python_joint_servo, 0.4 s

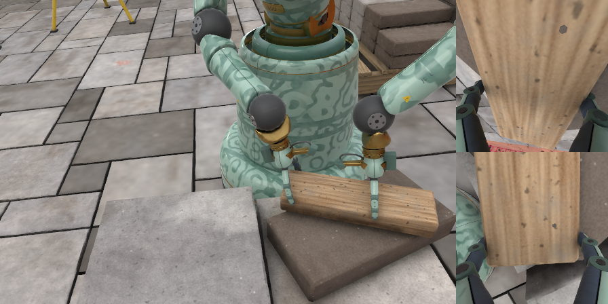R joints 53 -20 -83 51 42 -61 41, 296 235 334, -12 32 -94, 88 48 6, 82, tips 0 -47 95, 0 46 96. L joints -15 69 -24 111 20 -54 82, 224 365 329, 10 25 -96, -86 -47 -21, 83, tips 0 47 96, 0 -48 96. Torso joints 25. Camera 703 532 829, -49 -61 -62, -73 68 -8
right.servo_j([0.918, -0.354, -1.448, 0.888, 0.742, -1.056, 0.717])
right.gripper.move(0.082)
right.move_thumb(0.000, -0.047, 0.095)
right.move_index(0.000, 0.046, 0.096)
left.servo_j([-0.263, 1.203, -0.412, 1.939, 0.343, -0.934, 1.424])
left.gripper.move(0.083)
left.move_thumb(0.000, 0.047, 0.096)
left.move_index(0.000, -0.048, 0.096)
torso.move(0.025)

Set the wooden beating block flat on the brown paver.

right.servo_j([0.917, -0.352, -1.448, 0.895, 0.738, -1.061, 0.729])
right.gripper.move(0.061)
right.move_thumb(0.000, -0.048, 0.095)
right.move_index(0.000, 0.047, 0.096)
left.servo_j([-0.262, 1.202, -0.414, 1.941, 0.337, -0.937, 1.422])
left.gripper.move(0.069)
left.move_thumb(0.000, 0.002, 0.094)
left.move_index(0.000, 0.024, 0.062)
